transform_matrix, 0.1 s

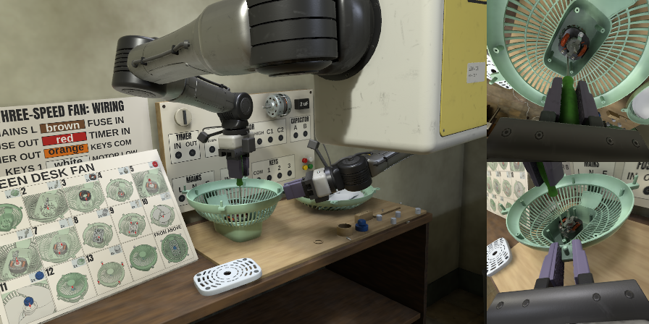R 435 -139 133, 74 62 -26, 64 -76 0, 16. L 524 -42 189, 0 0 -100, 28 -96 0, 19. Base. Camera -314 591 431, 77 -60 -20, -62 -78 -6
right matrix: 0.202 0.644 0.738 0.435 0.169 -0.765 0.622 -0.139 0.965 -0.001 -0.263 0.133; gripper: 0.016
left matrix: 0.960 0.280 0.000 0.524 0.280 -0.960 -0.003 -0.042 -0.001 0.003 -1.000 0.189; gripper: 0.019
base: 0.000 0.000 0.000

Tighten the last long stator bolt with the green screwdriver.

right matrix: 0.201 0.645 0.737 0.435 0.169 -0.764 0.623 -0.139 0.965 -0.001 -0.263 0.133; gripper: 0.009
left matrix: 0.967 -0.256 0.000 0.523 -0.256 -0.967 -0.003 -0.042 0.000 0.003 -1.000 0.188; gripper: 0.012
